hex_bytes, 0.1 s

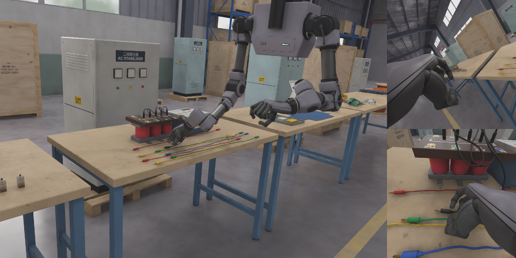R -89 528 1619, -39 87 -29, -41 12 90, 10, tips 15 29 108, 22 64 109, 5 44 75, -11 41 66, -27 38 59. L 263 269 1183, -60 80 -4, 79 60 13, 10, tips 16 -29 108, 22 -63 109, 5 -44 74, -11 -40 66, -27 -38 59. Base. Camera 552, 2 26 97, 100 -7 0

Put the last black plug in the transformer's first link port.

80E84D8617F4804819E5A800800800800800800800800800800800800800800800800800800800800800E64800800800800800800800800800800800800800800800800800800
